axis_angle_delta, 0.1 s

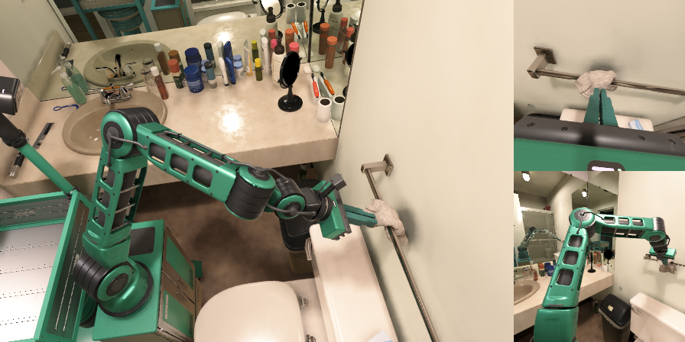R 1010 -72 1092, 79 0 -62, 0 -100 0, 3. Camera 747 -408 1835, 0 59 -81, 99 -11 -9

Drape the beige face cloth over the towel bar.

position: 0.1 0.0 -3.2; rotation: -0.37 -0.78 -0.50 1.0; gripper: 0.2
